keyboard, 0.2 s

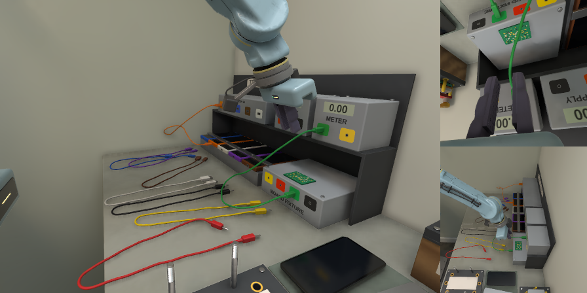R 133 83 447, 39 91 16, -36 0 93, 17. Base. Camera 275, 1 28 96, 100 -2 0

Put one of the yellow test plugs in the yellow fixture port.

> a34 f34 s2 e4 x1
